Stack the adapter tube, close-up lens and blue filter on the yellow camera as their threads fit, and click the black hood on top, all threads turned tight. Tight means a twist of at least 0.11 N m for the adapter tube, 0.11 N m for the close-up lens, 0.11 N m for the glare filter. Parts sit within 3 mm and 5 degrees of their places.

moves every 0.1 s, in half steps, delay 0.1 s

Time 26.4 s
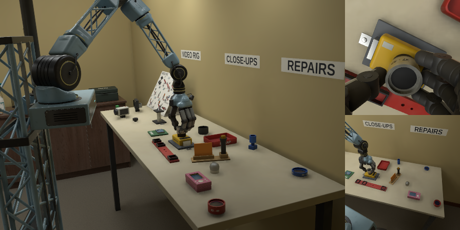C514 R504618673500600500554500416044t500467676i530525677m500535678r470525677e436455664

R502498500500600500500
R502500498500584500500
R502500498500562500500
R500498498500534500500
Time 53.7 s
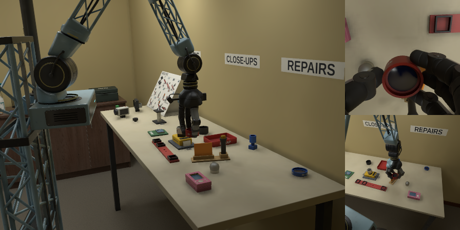C514 R514601605500600500478500598050t500463675i530518678m500536678r470520678e461430587

R482498632500480500500
R482500632500462500500
R483500634502446500500
R483502634502434500500e509518552
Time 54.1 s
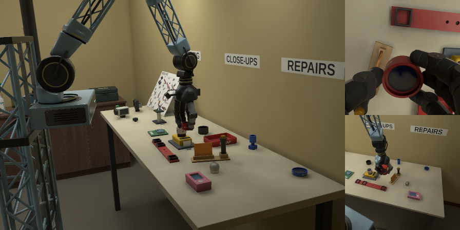C514 R510601629500600499461501592050t500463675i530518678m500536678r470520678e460432597

R485504634502430500500
R482508632502430500500m500487497
R483510632502430500500
R482512624502430500500
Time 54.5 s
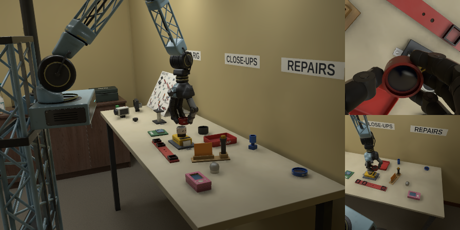C514 R507602656500600500423500564050t500463675i530518678m500536678r470520678e463436608

R484514614502430500500
R490514586502440500500
R493512558502452500500
R497506530502470500500
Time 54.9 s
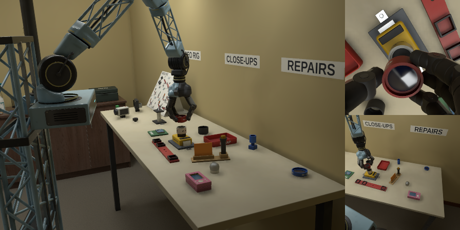C514 R505605678500600500402500520050t500463675i530518678m500536678r470520678e469445617

R498502512500486500500
R500498502500496500500
hold
hold
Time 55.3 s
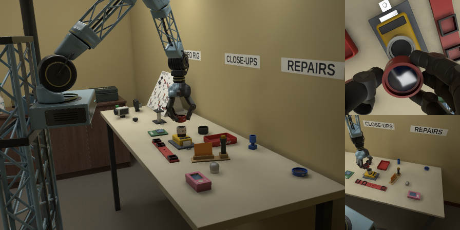C514 R504605680500600500401500513050t500463675i530518678m500536678r470520678e470446617

R500504480
R499508464
R499514460
R499516472
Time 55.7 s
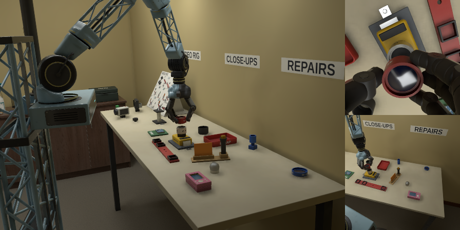C514 R504607675500600500401500513050t500463675i530518678m500536678r470520678e470445615

R500516484
R502512494
R500510498
R500508500
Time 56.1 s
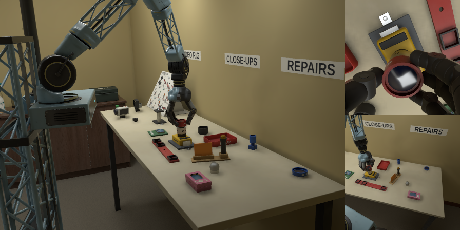C514 R504609673500600500401500513050t500463675i530518678m500536678r470520678e471446615

R500508500
R500504500
hold
hold
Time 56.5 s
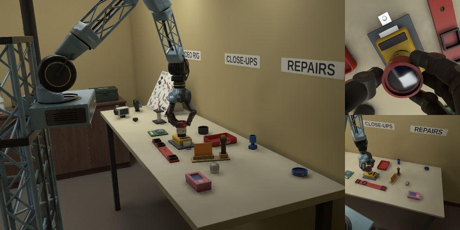C514 R504611673500600500401500513050t500463675i530518677m500536678r470520678e472447615

R500500500500520498500
R500500500500544498500e478492526
R500500500500572498500
R500502500500592500500
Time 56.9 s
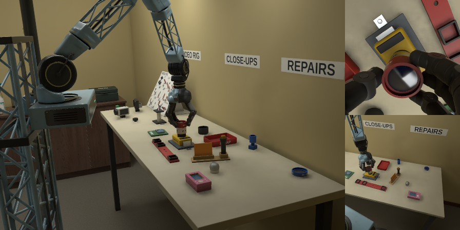C514 R504611673500600500408500539050t500463675i530518677m500536678r470520678e469446619

R500500500498604500500
R500500500498604498500
R500502500498604498500
R500502500498604498500
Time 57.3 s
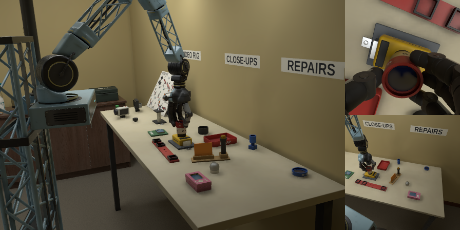C514 R504611673500600500449500586050t500462675i530518677m500536678r470520678e464445625

R500500500498604500500e461498551
R500500500498604500500
R500502500498604500500
R500502500498604500500
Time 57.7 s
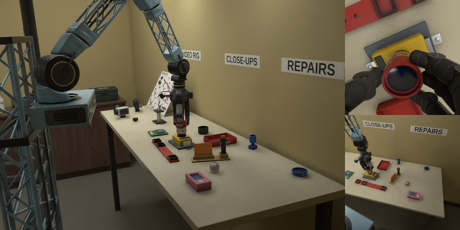C514 R504611673500600501520499598050t500462675i530518677m500536678r470520678e457444633

R500500500498604500500
R500500500498604500500
R500502500498604500500
R500500500498604500500
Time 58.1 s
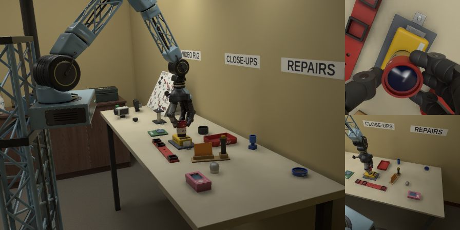C514 R504611673500600501580499560050t500462675i530518677m500536678r470520678e451444641

R500500500498604500500e459514551
R500500500498604500500
R500500500498604502500
R500502500498604502500
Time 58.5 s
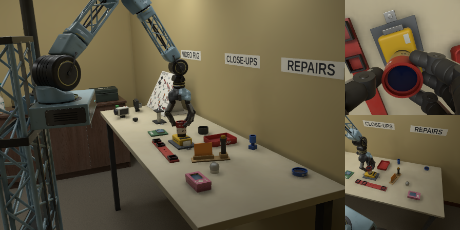C514 R504611673501600500600499491050t500463675i530518677m500536678r470520678e443446650

R500500500500604500500
R500500500500604500500
R500500500500604500500
R502500500500604502500e463528547
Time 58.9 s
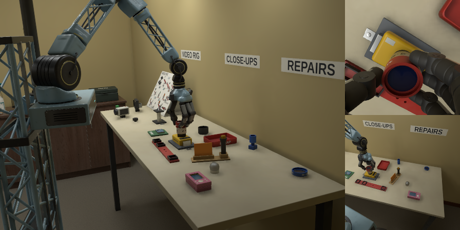C514 R504611673500600500562500421050t500462675i530518677m500536678r470520678e434450660

R500500500500606500500
R500500500500602500500
R500500500500584500500
R502500500500562500500
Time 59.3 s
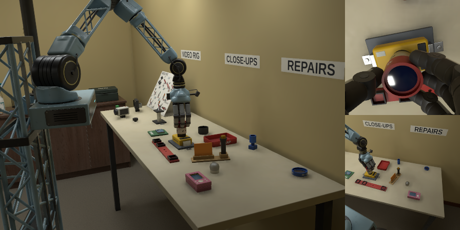C514 R504611673500600500504500400050t500462675i530518677m500536678r470520678e428455667

R502500500500534500500
hold
hold
hold
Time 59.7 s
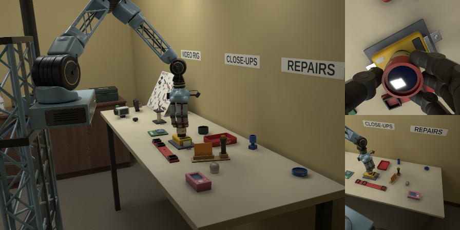C514 R504611673500600499482499402050t500463675i530518677m500536678r470520678e425457670

R500500500502500500500t500510498i500496499m500493499r500494499
R500500500502502500500t500499500i500499500m500499500r500499500
Ri500501500m500501500r500501500
R500502500500502500500
Rt500499500i500501500m500501500r500501500
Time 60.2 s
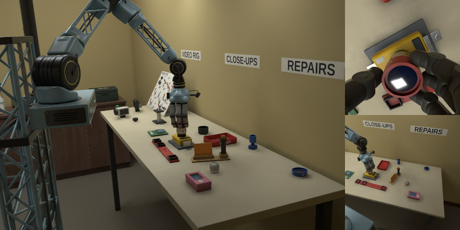C514 R504611673500600500481500402054t500461676i530519678m500538678r470521678e425457670

Ri500502500m500501500r500501500
R500502498500480500500t500495500i500506500m500505500r500505500
R500502498500458500500t500491500i500515500m500509500r500514499
R502500500502428502500t500490500i500523500m500509500r500521499e526482474
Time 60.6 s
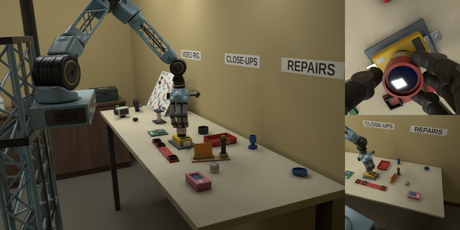C514 R504611673500600499488500401058t500459676i530522678m500540678r470524678e427456669

R500498500502408502500t500494500i500520500m500505500
R500498500500396500500t500498500i500511500m500501500r500510500
R500500500500394500500t500501500m500498500
R500500500500394500500t500502500
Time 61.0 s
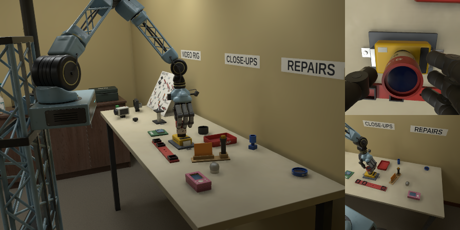C514 R504611673500600500550500413072t500452676i530543678m500547678r470543678e433451662

R500500500502396502500m500497500
R498498500502396502500t500503500m500497500
R498498500502396500500
R500500500500394500500
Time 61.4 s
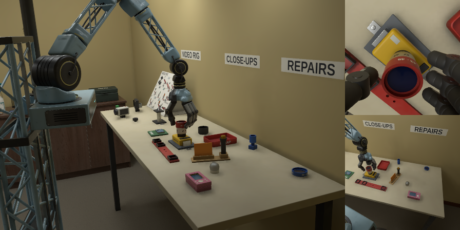C514 R504611673500600500595500469067t500454676i530542678m500544678r470543678e441447653

R500500500500394500500e533488463
R500500498500396500500
R500500498500396502500
R500498498500396502500
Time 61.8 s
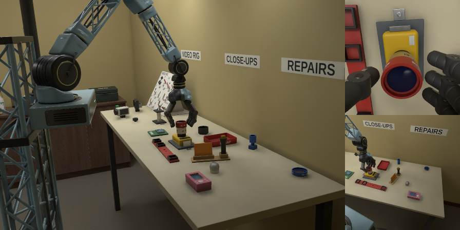C514 R504611673500600500591500541065t500455676i530542678m500543678r470543678e448445645

R502498500502396502500
R500498500502396500500
R500500498502394500500e531498463
R498500498500394500500
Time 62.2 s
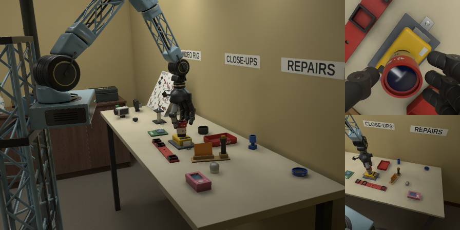C514 R504611673500600500549500587065t500455676i530542678m500543678r470543678e454444638

R498500500500396500500
R500500500500396500500
R502500498500396502500
R500500498500396502500
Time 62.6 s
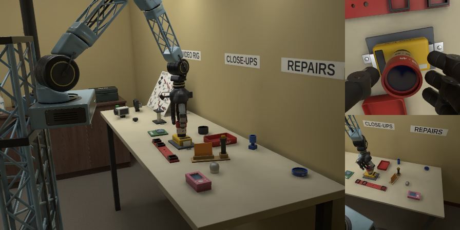C514 R504611673501600500468500595065t500455676i530542678m500543678r470543678e461444629

R500500500500396502500
R500500500502394500500
R502500500502398500500
R500500498502416500500
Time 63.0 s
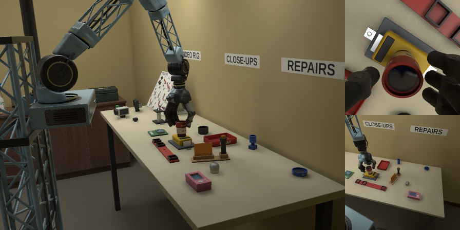C514 R504611673500600500413500549065t500455676i530542678m500543678r470543678e469446620

R500500500500438500500
R500500500500466500500
hold
hold
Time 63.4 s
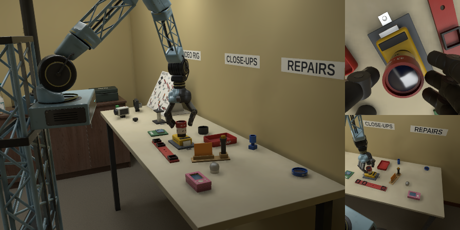C514 R505611673500600500401500513065t500455676i530542678m500543678r470543678e472447616

hold
Rt500502500i500499500m500498500r500499500
R500500500500504500500t500505500i500495500m500495500r500495500
Rt500508500i500492500m500492500r500492500
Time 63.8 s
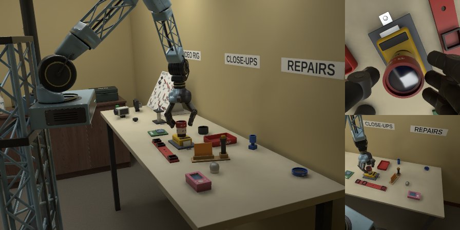C514 R505611673500600500401500514062t500456676i530542678m500542678r470542678e471447616

R500500500500506500500t500511500i500489500m500489500r500489500
R500500500500522500500t500501500i500500501m500499500r500500501
R500498500500544500500t500502499i500501500m500499499r500501500
R498500500500572500500t500505499i500501500m500497499r500501500e473490533
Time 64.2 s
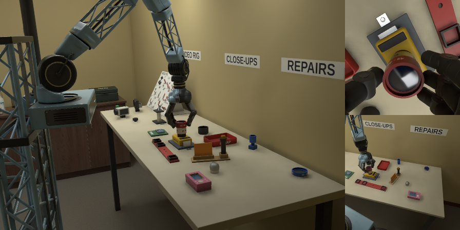C514 R505611673500600500404500529054t500461676i530536678m500538678r470536678e470446618

R500500498500592500500t500508498i500498499m500495499r500498499
R498500500500602500500
R498500500498604500500t500509498i500495499m500493499r500495499
R498500500498604500500m500492499
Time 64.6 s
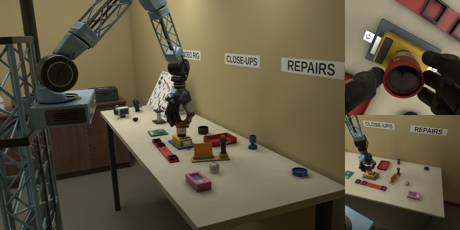C514 R505611672500600500444500583051t500463675i530534677m500538678r470534677e464445626

R498500500500604500500
R498500500500602500500i500498500m500492499e463496545
R498500500498602500500t500509499r500499500
R498500502498604500500m500491499r500499500
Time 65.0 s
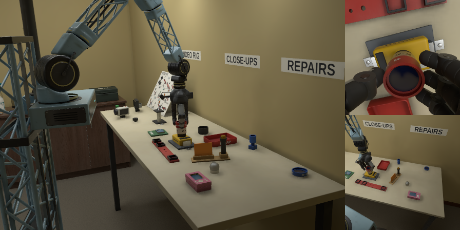C514 R504611672500600500512500599051t500464675i530531677m500538678r470531677e457444634

R500500502498604498500i500499500
R500500500500604498500t500509498r500499500
R500500502498604500500
R500500500500604500500
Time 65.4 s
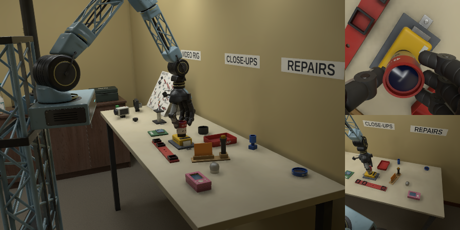C514 R504611673500600500575500566051t500464676i530530677m500538678r470530677e450444642

R500500500498602500500
R500500500498602500500
R502500502498604500500t500510498i500499500m500490498r500499500
R502500500500604500500e461516545
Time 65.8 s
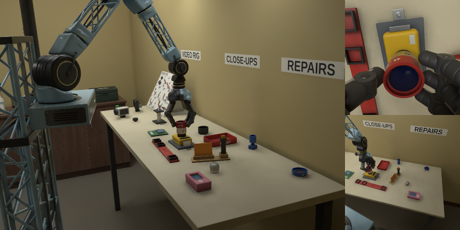C514 R504611673500600500600500509051t500464676i530530677m500538678r470530677e445446648

R502500500500604498500
R502500500500604500500
R502500500498604500500
R502500500498604500500
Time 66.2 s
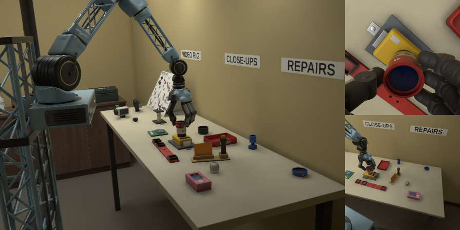C514 R504611673500600501580501440050t500464676i530529677m500538678r470529677e437449657

R502500500498604500500
R502500498500604500500
R502500498500600500500e465526543
R502500498500582498500
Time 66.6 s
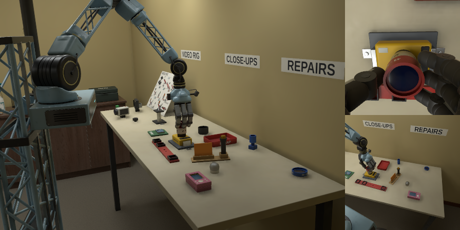C514 R504611673500600501511501401050t500464676i530529677m500538678r470529677e429455667

R502500498498560498500
R502500496500534500500
hold
hold
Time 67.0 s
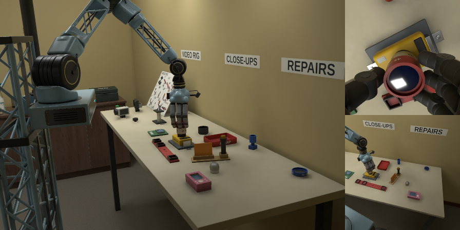C514 R504611673500600500482500402050t500464676i530529677m500538678r470529677e426457671

hold
R500500500500500500500
hold
hold
R500500498
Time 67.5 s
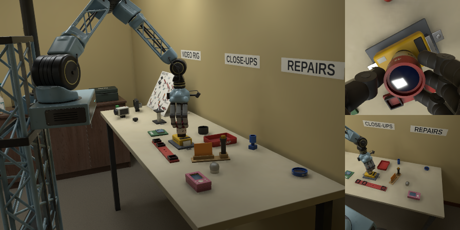C514 R504611673500600500482500402050t500465676i530529677m500538678r470529677e426457671

Rt500505499m500493499
R500500496500500500500t500501500m500499500
R500500496500502500500t500499500i500501500m500501500r500501500
hold
R500500498500504500500t500499500i500502500m500501500r500502500
Ri500502500m500502500r500502500
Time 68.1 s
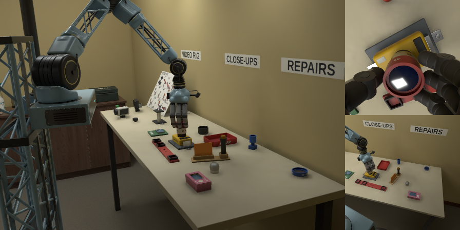C514 R504611673500600500481500402054t500462676i530530677m500539678r470530677e426457671

R500500498500496500500t500497500i500505500m500505500r500505500
R500500500500476500500t500492500i500510501m500507500r500510501
R500500500500450500500t500491500i500510501m500505500r500510501
R498500500500420500500t500494500i500508501m500502500
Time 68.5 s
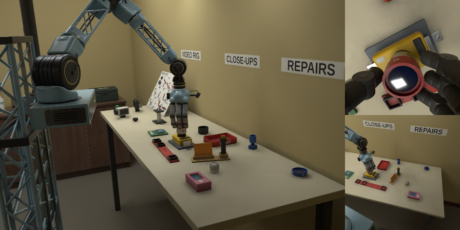C514 R504611673500600500490500400063t500458676i530536678m500544678r470537677e427456669

R498500500500402500500t500498500m500499500
R500498500500396500500m500498500r500502500e533476463
R500500498500396500500t500501500m500497500
R500500500500394500500
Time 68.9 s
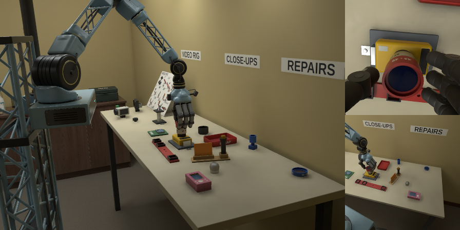C514 R504611673500600500546500411067t500454676i530542678m500545678r470541678e432452663

R498500498500394502500
R500498498502396502500
R500498498502396500500
R500500498502396500500e533486459
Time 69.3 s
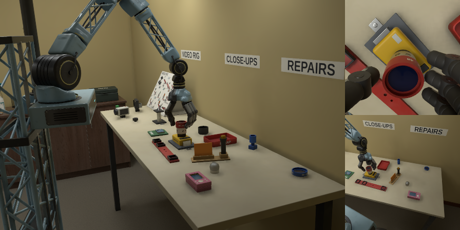C514 R504611673500600500594500465064t500455676i530542678m500543678r470542678e440448655

R500498500500394500500
R498500498500394502500
R500500498500396502500
R502500498500396500500
